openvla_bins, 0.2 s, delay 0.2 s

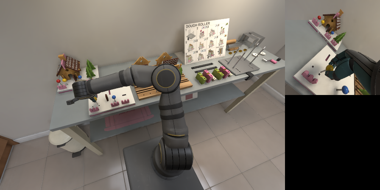R -272 21 644, 0 62 78, -30 -75 59, 16, tips 13 25 104, 17 54 105, 4 53 105. Base. Head -18 52. Camera 1472, 0 -62 -79

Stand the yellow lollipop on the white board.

128 130 131 128 128 128 6 128 128 128 128 128 128 128 128 128 128 128 128 128 128
